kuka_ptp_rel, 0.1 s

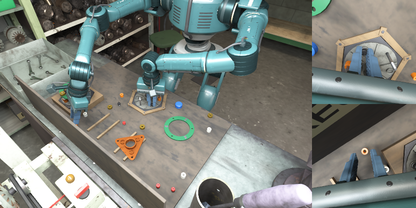R joints 84 22 -97 55 -109 70 -115, 667 -218 63, 32 -17 -93, -45 -89 1, 28. L joints 87 11 -103 91 -94 76 -77, 423 -15 42, 0 0 -100, 37 -93 0, 11. Torso joints 370. Base. Camera 933 313 650, -60 -36 -71, -52 86 0

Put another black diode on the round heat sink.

R: PTP_REL {A1 -0.41, A2 -0.32, A3 -0.04, A4 -0.80, A5 -0.05, A6 -0.48, A7 -0.32}
L: GRIP(20.5)
